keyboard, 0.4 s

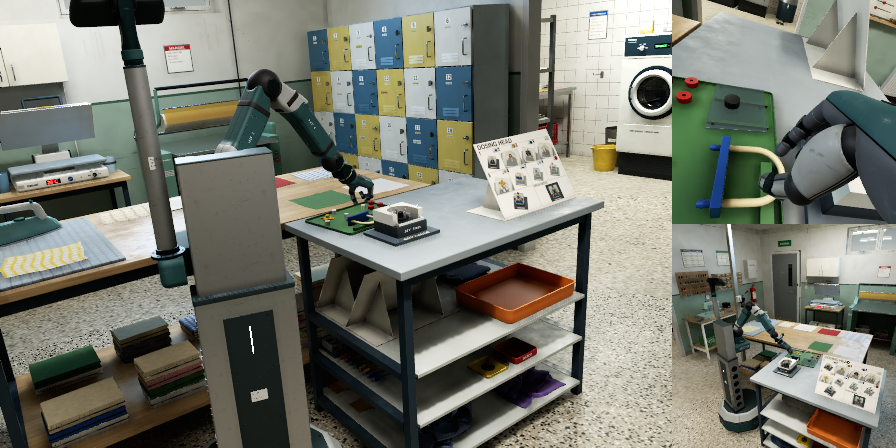R 49 518 1952, -8 91 41, 97 -2 25, 12, tips 16 28 124, 16 67 125, 6 43 74. Base. Camera 624, -2 29 96, 100 8 0

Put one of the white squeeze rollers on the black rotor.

> a70 f19 w33 k6 q14 l2 x1
